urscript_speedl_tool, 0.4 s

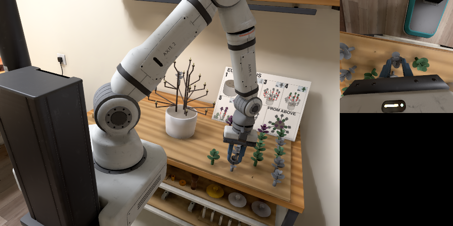R 273 538 667, -1 100 -1, -98 0 19, 29. Base. Camera 1466, 3 48 88, 100 -5 0

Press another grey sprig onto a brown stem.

speedl(in_tool([-0.001, 0.000, 0.004, 0.00, 0.00, 0.00]), a=5)
rq_move(255)
set_base([0.000, 0.000, 0.000])
